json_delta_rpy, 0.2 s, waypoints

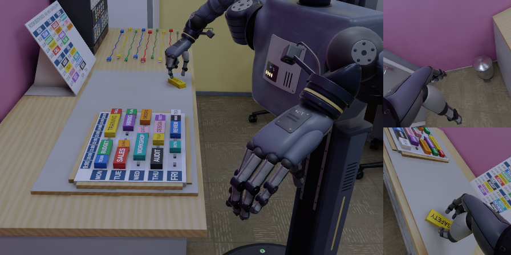R 67 -650 57, 0 0 -100, 99 11 0, 22, tips 15 21 124, 16 73 125, 7 43 74, -10 40 66, -21 39 59. L 440 360 276, 0 0 -100, -100 0 0, 96, tips 15 12 123, 21 -106 124, 4 -106 125, -13 -107 122, -28 -104 102. Base. Camera 790 743 638, -44 -77 -46, -88 48 3

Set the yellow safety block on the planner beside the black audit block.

{"right": {"position": {"x": 0.8, "y": -0.2, "z": 0.4}, "rotation": {"roll": 0.1, "pitch": 0.0, "yaw": 0.4}, "thumb": {"thumb_x": 0.0, "thumb_y": 0.1, "thumb_z": 0.0}, "index": {"index_x": 0.0, "index_y": -0.2, "index_z": 0.0}, "middle": {"middle_x": 0.0, "middle_y": 0.0, "middle_z": 0.1}, "ring": {"ring_x": 0.0, "ring_y": 0.1, "ring_z": 0.0}, "little": {"little_x": 0.2, "little_y": 0.0, "little_z": 0.0}}, "left": {"position": {"x": 0.2, "y": -0.2, "z": 0.0}}, "base": {"forward": 0.1, "left": 0.0, "turn_left": 0.0}}
